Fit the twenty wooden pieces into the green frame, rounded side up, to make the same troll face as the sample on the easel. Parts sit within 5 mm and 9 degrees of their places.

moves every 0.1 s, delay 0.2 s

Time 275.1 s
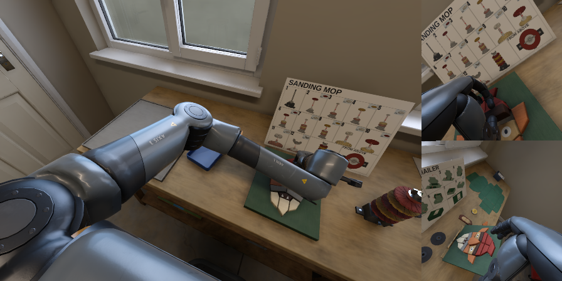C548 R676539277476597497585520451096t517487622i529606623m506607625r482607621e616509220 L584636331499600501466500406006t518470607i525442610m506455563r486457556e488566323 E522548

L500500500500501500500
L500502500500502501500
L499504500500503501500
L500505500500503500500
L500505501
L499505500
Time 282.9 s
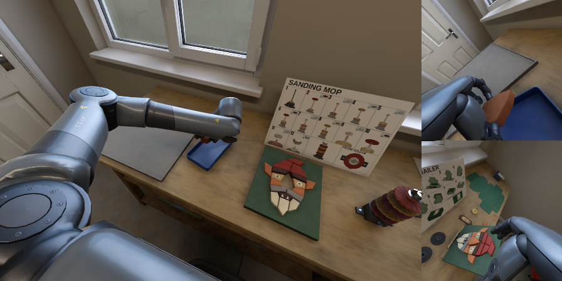C548 R676539277476597497585520451096t517487622i529606623m506607625r482607621e616509220 L499630367498600501587502451025t517482607i526426609m506455564r486458557e439561332 E522548

L556500469499511500500e546494503
L556500469500511499500e549487501
L555500468500511499500e550490497
L555499469500509500500e550497491
L554500467499507500500e554496486
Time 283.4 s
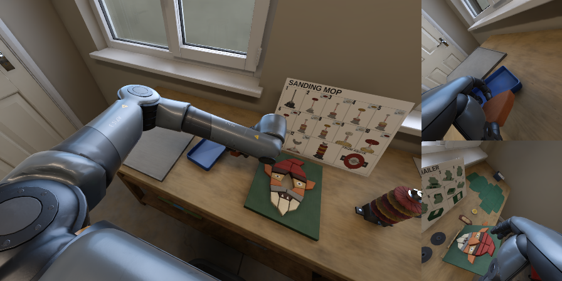C548 R676539277476597497585520451096t517487622i529606623m506607625r482607621e616509221 L530629350498600501577502436025t517482607i526426609m506455564r486458557e465558332 E522548

L554501466e554496481
L552503466500500499500e555500475
L549506467500496499500e552499470
L541510472500494499500e545503468
L530513478500494499500
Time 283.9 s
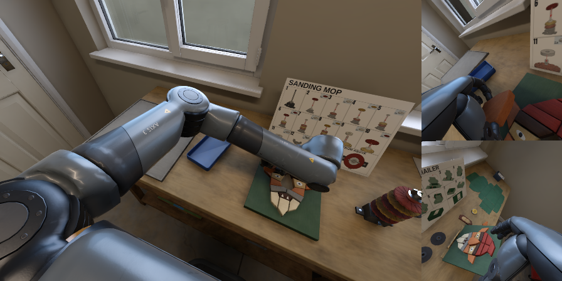C548 R676540277476597497585520451096t517487622i529606623m506607625r482607621e616509220 L559631332498600501572502431025t517482607i526426609m506455564r486458557e495558320 E522548

L517511487500496500500
L506507495500498500500
L501503499500499499500
L500501500
hold
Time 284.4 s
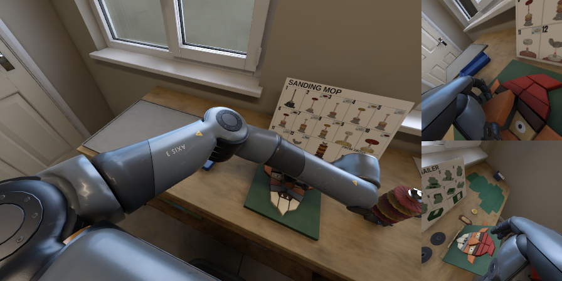C548 R676539277476597497585520451096t517487622i529606623m506607625r482607621e616509221 L570635324498600501578502437025t517482607i526426609m506455564r486458557e505561310 E522548

hold
hold
L500502500
L500504501500500501500
L500505500
L500505500
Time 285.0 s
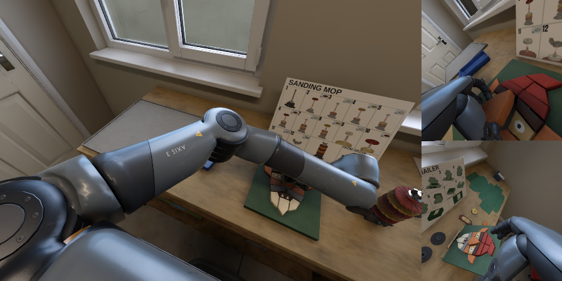C548 R676539277476597497585520451096t517487622i529606623m506607625r482607621e616509221 L571636324498600501578502437025t517482607i526426609m506455564r486458557e505562310 E522548

L499505500
L499505500
L500506500
L500506499
L500505499
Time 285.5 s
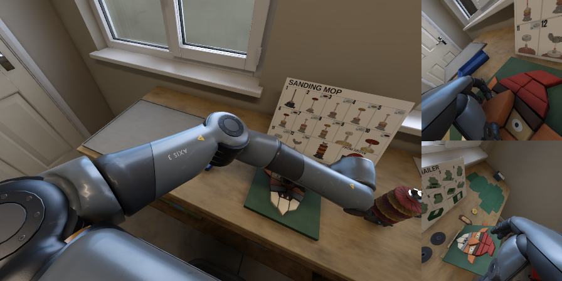C548 R676539277476597497585520451096t517487622i529606623m506607625r482607621e616509221 L571639324498600501578502437025t517482607i526426609m506455564r486458557e506564309 E522548

L500505500
L500505500
L500504500
hold
hold
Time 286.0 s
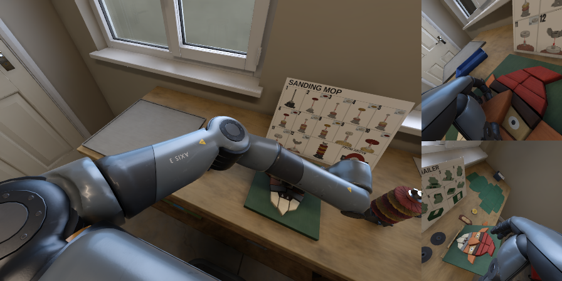C548 R676539277476597497585520451096t517487622i529606623m506607625r482607621e616509221 L571642324498600501577502437025t517482607i526426609m506455564r486458557e506565308 E522548

L499501500t501498500i500503499
Lt500499500i500501500
Lt500501500i500499500
L500500500t500502500i500499500
L500495500t500503500i500498500
L499487499t500503501i500498500
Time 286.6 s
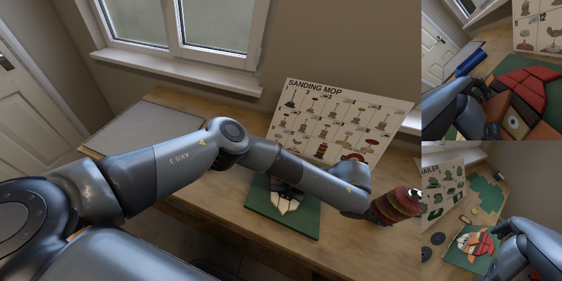C548 R676539277476597497585520451096t517487622i529606623m506607625r482607621e616509221 L571642324498600501578502437026t518482607i527424609m506455564r486458557e506565308 E522548

L497477499t500505503i501496503m500501503r500501502
L494470497t500504503m500501507r500501505e494476513
L490467495m500502507r500502506e493463514
L487466493500500500500m500500507r500502506e492458513
Re500500500 L484467492m500500505r500501505e490457511
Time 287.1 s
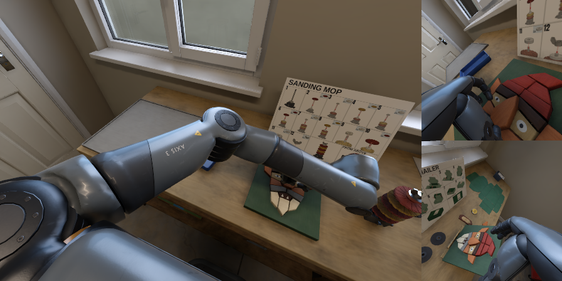C548 R676539277475597497585520451096t517487622i529606623m506607625r482607621e616509221 L569632323498600501578502437033t517488610i527420612m506456568r487459560e503555313 E522548

L482469491500501500500r500500504e489456508
L482473491e490462505
L484479492e492467501
L488485494e495476499
L492490496e496484499
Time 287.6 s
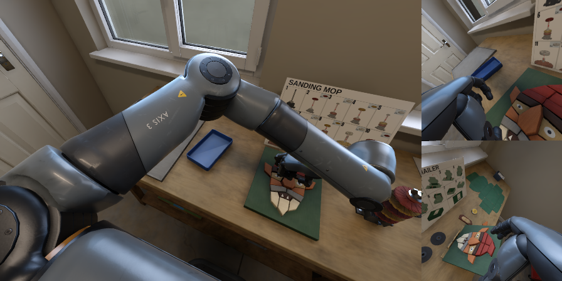C548 R676539277475597497585520451096t517487622i529606623m506607625r482607621e616509221 L560616319499600502577502436034t517488610i527419612m506457574r487460566e498534317 E522548

L495495498e498491499
hold
Lm500500501
hold
hold
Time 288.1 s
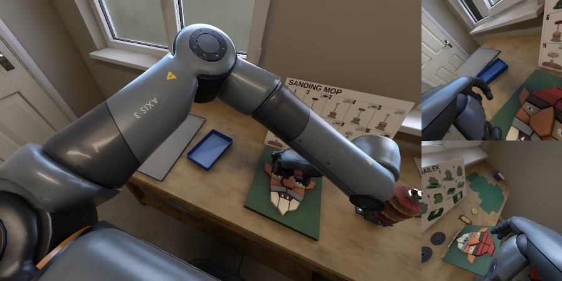C548 R676539277475597497585520451096t517487622i529606623m506607625r482607621e616509221 L557612318499600501577502436034t517488610i527419612m506457574r487460566e497529317 E522548

hold
hold
hold
hold
hold
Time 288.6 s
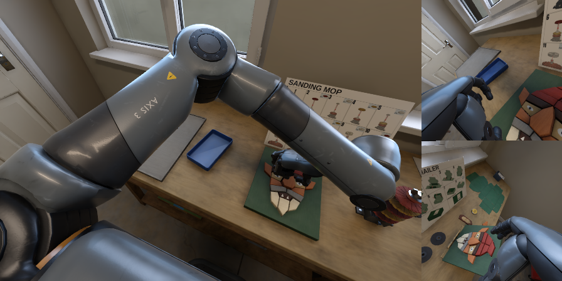C548 R676539277476597497585520451096t517487622i529606623m506607625r482607621e616509221 L557612317499600501577502436033t517488610i527419612m506457575r487460566e497529317 E522548

hold
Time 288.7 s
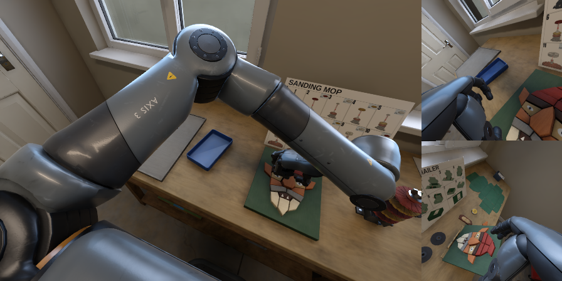C548 R676539277476597497585520451096t517487622i529606623m506607625r482607621e616509221 L557612317499600501577502436033t517488610i527419612m506457575r487460566e497529317 E522548

L500500500
done
